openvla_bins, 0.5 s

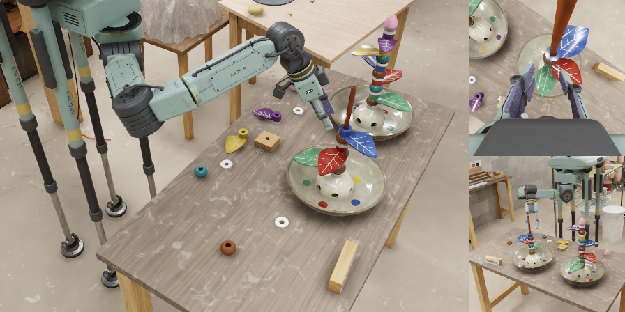R 230 -98 1227, 48 66 58, 1 66 -75, 46. Base. Camera 998, 0 -74 -67

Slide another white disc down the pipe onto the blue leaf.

59 147 180 126 69 95 111 128 128 128
